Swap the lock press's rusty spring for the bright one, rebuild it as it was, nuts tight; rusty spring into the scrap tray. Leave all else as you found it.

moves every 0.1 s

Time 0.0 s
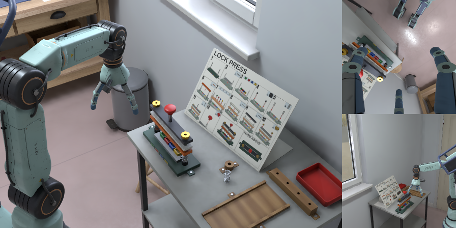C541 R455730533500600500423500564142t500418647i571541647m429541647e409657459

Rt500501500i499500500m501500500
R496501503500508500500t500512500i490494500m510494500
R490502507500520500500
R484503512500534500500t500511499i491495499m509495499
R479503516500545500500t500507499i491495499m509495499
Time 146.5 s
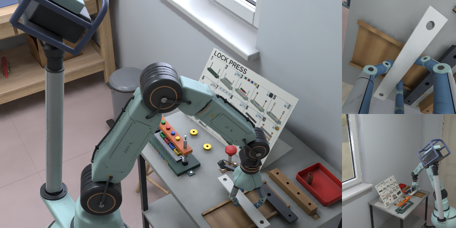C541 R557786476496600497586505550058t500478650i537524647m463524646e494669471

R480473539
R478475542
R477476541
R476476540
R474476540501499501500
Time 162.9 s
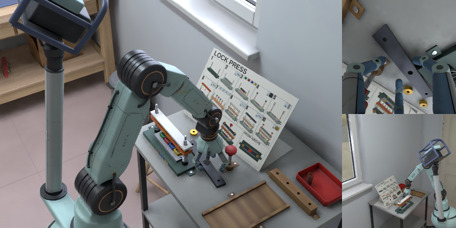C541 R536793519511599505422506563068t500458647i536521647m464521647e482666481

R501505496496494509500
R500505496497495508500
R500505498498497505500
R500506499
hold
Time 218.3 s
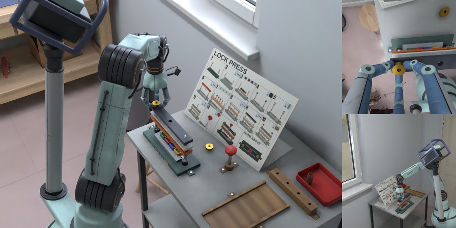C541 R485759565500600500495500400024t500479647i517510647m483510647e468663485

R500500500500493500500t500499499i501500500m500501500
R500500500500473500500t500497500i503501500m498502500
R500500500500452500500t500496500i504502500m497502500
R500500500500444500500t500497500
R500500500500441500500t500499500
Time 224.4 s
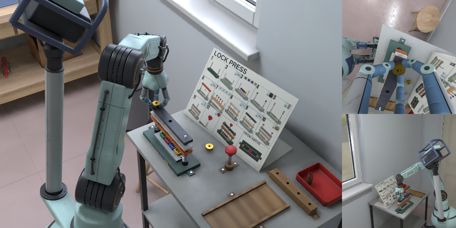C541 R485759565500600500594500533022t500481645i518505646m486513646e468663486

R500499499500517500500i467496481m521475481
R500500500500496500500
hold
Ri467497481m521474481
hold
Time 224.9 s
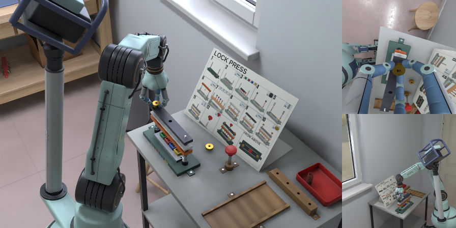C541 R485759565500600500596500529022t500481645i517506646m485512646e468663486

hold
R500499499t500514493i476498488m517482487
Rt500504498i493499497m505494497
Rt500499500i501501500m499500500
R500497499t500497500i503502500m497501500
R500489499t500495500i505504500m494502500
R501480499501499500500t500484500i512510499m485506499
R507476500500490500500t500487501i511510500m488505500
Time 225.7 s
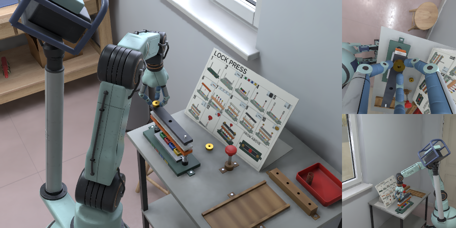C541 R486755565500600500595500530036t500474646i524510646m478515646e467663484

R515479501500480500500i507507500
R527494501500471500500m497501500
R537510500500466500500
R541522498500463500500
R540529495500461500500
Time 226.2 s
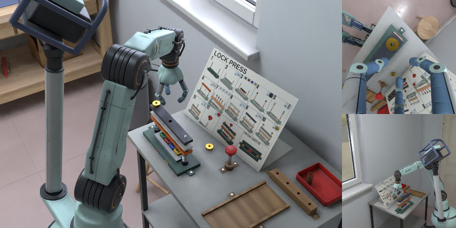C541 R501754565499600500567500574054t500465647i530517646m470518646e471664487

R539532490500460499500
R538532487500460499500
R536531484500460499500
R534531481500461499500
R532531478500461499500
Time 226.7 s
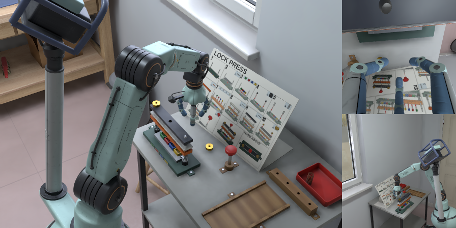C541 R521772557499600500498500600054t500465647i530517646m470518646e480669491

R530531476500461499500
R528532475500461499500
R523530477500464499500
R516524483499473499500
R508517491499483499500
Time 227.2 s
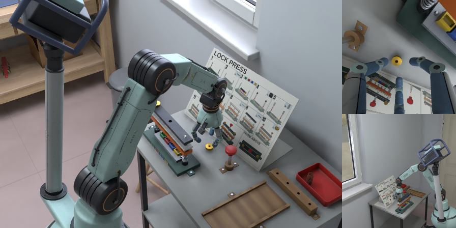C541 R535788545499600500438500578054t500465647i530517646m470518646e488673493

R502509497500491499500
hold
hold
hold
R501505501t500505500i496498500m503497500
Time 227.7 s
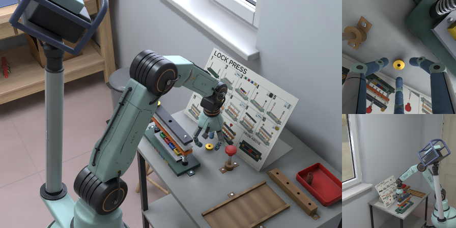C541 R535790544500600500432500573054t500465647i530517646m470518646e488674493

R501510501
R501513501t500505500m504497500
R500512501t500505500i496498500m504498500
R500507501t500505500i496498500m504498500
R500502500t500505500m504498500
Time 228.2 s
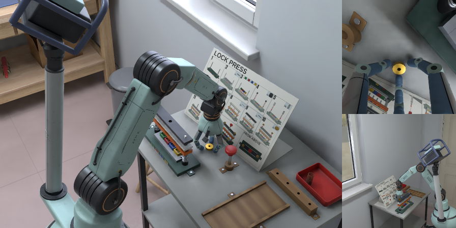C541 R536796545500600500432500573042t500472647i526515646m474515646e491676495

Rt500505500i496498500m504498500
Rt500505500m504498500
Rt500505500i497498500m504498500
Rt500505500i496498500m504498500
Rt500505500m504498500
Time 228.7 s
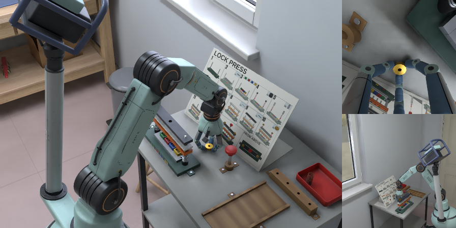C541 R536796545500600500432500573030t500479647i521512646m480512646e491676495

Rt500505500i496498500m504498500
Rt500501500i499500500m501499500
Rt500505497i494496497m506496497
Rt500508495i489493494m511493494
Rt500511495i486492493m514492493
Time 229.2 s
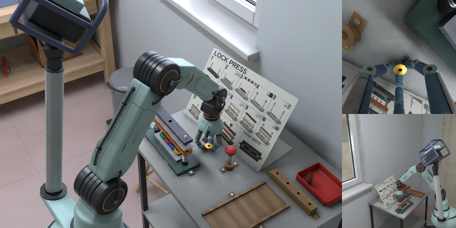C541 R536796545500600500432500573025t500482647i519511646m482511647e491676495

R500499500i487492494
R500494500
R500487499500498500500m512493494
R499476494500488500500
R498465488500478500500
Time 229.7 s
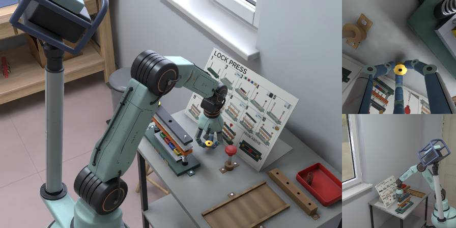C541 R536790543500600500426500568023t500483646i519511646m483510646e488673493

R496461480500472500500
R493461475499470500500
R489461473499469500500
R486462474499469501500
R482463477499469501500
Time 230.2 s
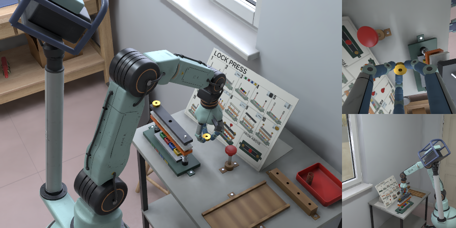C541 R531769531500600500402500518023t500483646i519511646m483510646e475663478

R478462480500468500500
R473463484500468500500
R471466488499470500500
R471475492499474501500
R474485496499478501500
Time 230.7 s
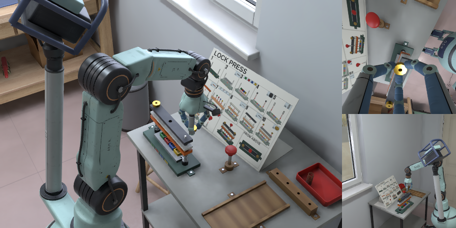C541 R517750523501600500407501463023t500483646i519511646m483510646e459657464

R483498498500484501500
R492507500500490500500m513494494
hold
R499502500500499501500
R500500499500500501500
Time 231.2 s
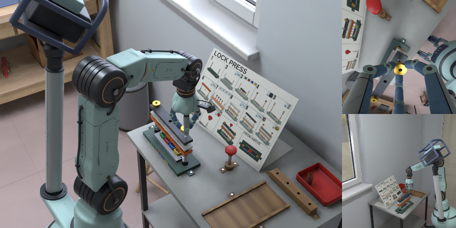C541 R512751522500600500415500447023t500483646i519511646m483510646e457657461

R500500500
R500501501
R501507502
R502514502
R502516501
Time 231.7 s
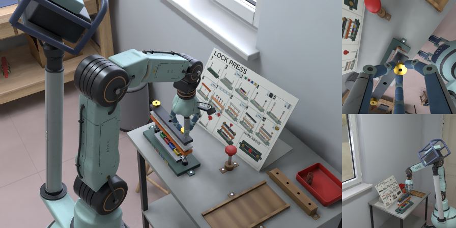C541 R512754523500600500415500447023t500483646i519511646m483511646e459657463

R501514500500501500500
R500508500500508499500
R500502500500517500500
R500501500500528500500
R501501499500538500500
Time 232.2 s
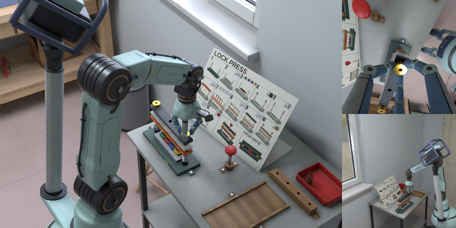C541 R512758523500600500405500470023t500483646i519510646m484511646e460657464

R500501499500547500500t500508496i487495494m509493495
R500501499500556500500t500509495i486494493m511493494
R500501499500559500500
R500501499500559500500
R500501499500559500500i486495494m510493495
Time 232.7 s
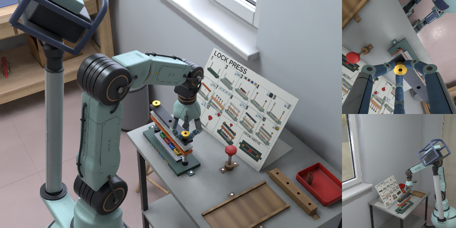C541 R513758522500600499417500556023t500483646i519510646m484510645e460657464

R499501499501560500500
R499500499501559500500
R499500499500559500500
R499501500500560500500
R498501500500561500500
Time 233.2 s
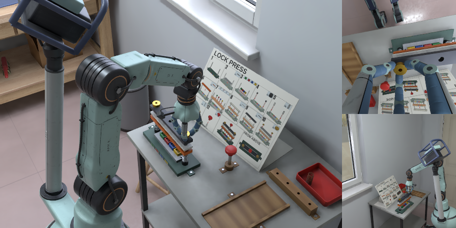C541 R512758521500600500514500599023t500483646i519510646m483510646e459657463

R498500500500560500500
R499501501500560500500
R499501501501559500500
R499500501501559500500
R499501501500560501500
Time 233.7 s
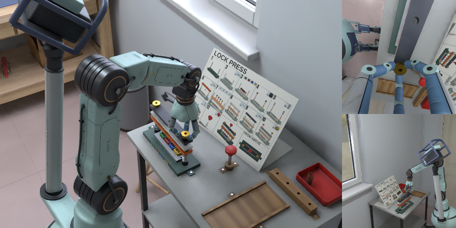C541 R511758522500600500598500519023t500483646i519511646m483510646e459657462

R500501502500559501500
R500500502500560500500
R500501502500561500500
R500501501500561500500t501509496i486493493m512494494
R501500501500560500500
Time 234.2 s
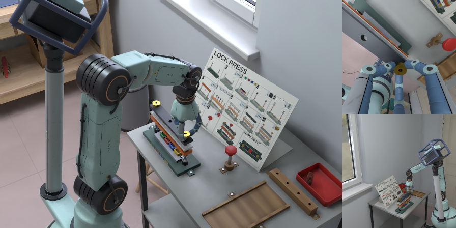C541 R511758523500600500569500427023t500483645i519511646m483510646e460657463

R501501501500559500500
R501501501500560500500
R501500501500560500500
R501500500500555499500
R501501500500535499500
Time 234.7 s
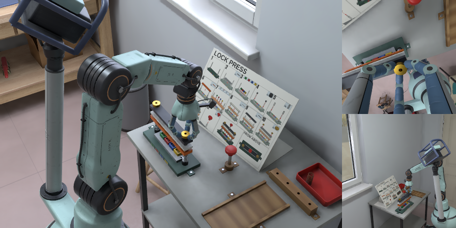C541 R512758523500600500457500410023t500483646i519510646m484511646e460657464

R500500500500513500500
R500500500t501509497i485494494m510493495
Rt501507497i487496495m508494496
Rt501504499i492498497m505496498
R500501500500498500500t500501499i497499499m502499499
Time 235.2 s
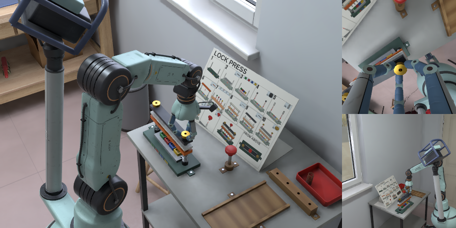C541 R512758523500600500447500415023t500483646i519511646m483510646e460657464

R500501500500493500500t500499500i501500500m500501500
R500501500500473500500t500497500i503501500m498502500
R500501500500452500500t500495500i504502500m496503500
R500500500500443500500t500492500i506503500m495504500
R500500499500441500500i504502500m495503500
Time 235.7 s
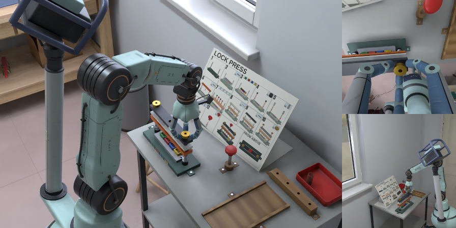C541 R512758523500600500506500400034t500477646i523513646m479513646e460657464

R500500499500440500500i501500500m498501500
R500499499500441500500t500498500
R500499499500440500500
R500500499500441500500i499500501m500499501
R500500499500441500500
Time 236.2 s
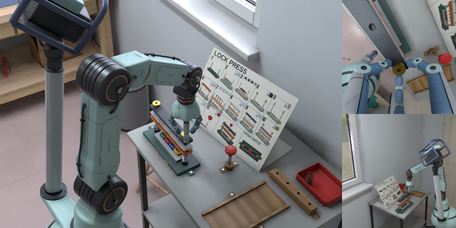C541 R512758522500600500592500462039t500473646i524513646m476514646e460657463

R500500499500440500500
R500500500500439500500
R500500500500441500500
R500500500499441500500
R500500500499440500500
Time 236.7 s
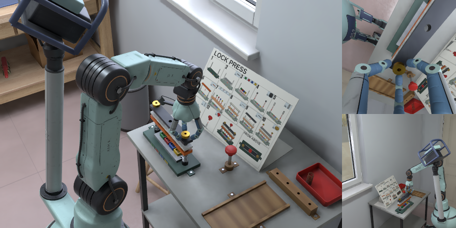C541 R512758522500600500575500566039t500473646i524514647m476514647e459657463

R500500501500439500500
R500500500500441500500
R500500500500441500500
R500500500500440500500
R500500500500441500500
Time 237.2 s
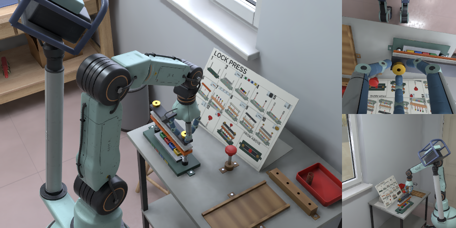C541 R512758522499600500472500596039t500473646i524514647m476514647e460657463

R500500500500440500500
R500500500500440499500
R500500500500440499500
R500500500500441500500
R500500500499441500500
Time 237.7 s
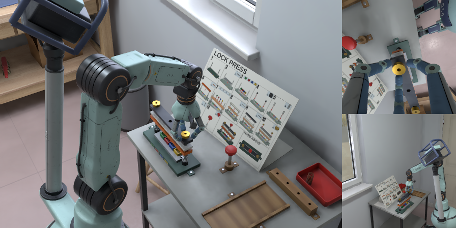C541 R512758522500600500404500528039t500473646i524514647m476514647e460657463

R500500500500439500500
R500500500500443500500
R500500500500466499500
R500500500500488500500
R500500500500498500500
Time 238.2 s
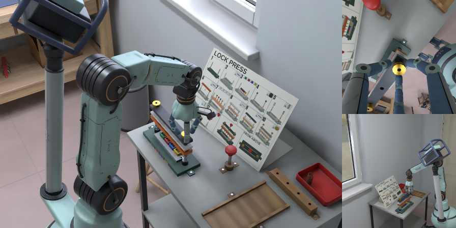C541 R512758522500600500417500444039t500473646i524514647m476514647e460657463

hold
Rt500504501i495497500m505497500
R500500500500501500500
R500500500500502500500t500505500i495497499m505497499
R500500500500503500500t500506500i495497500m505497500
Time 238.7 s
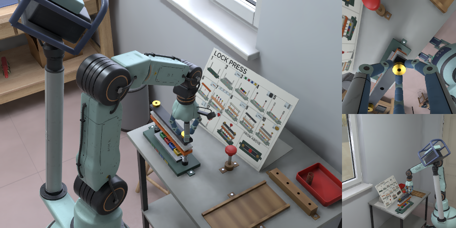C541 R512758522500600500417500445031t500476647i520511647m480511647e460657463

R500500500500503500500t500506500i495497500m505497500
R500500500500504500500t500505500i499500500m501500500
R500500500500504500500t500503499i495498498m504498498
R500500500500507500500t500507496i490495495m509494495
R500500500500513500500t500510494i485492492m514491492
